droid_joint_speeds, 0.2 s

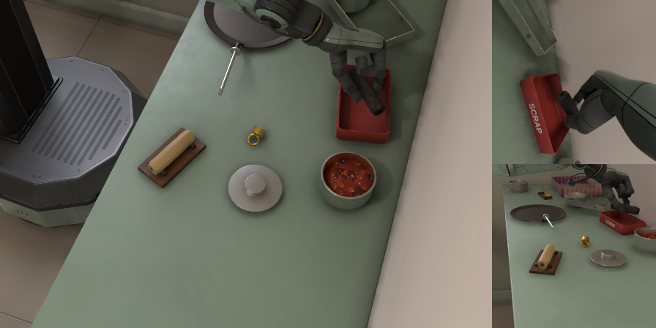R joints 10 51 47 23 -47 -69, 939 -98 83, 46 -32 -83, 73 67 14, 12, tips 20 34 148, 22 75 150, 8 54 76, -13 52 67. Torso joints 625. Camera 1010 -949 1122, -19 49 -85, 93 36 0

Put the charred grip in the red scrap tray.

[-0.02, 0.08, -0.23, -0.01, 0.14, -0.05, 1.00, 0.000, 0.000, 0.000, 0.000, 0.000, 0.000, 0.000, 0.000, 0.000, 0.000, 0.000, 0.000, 0.000]
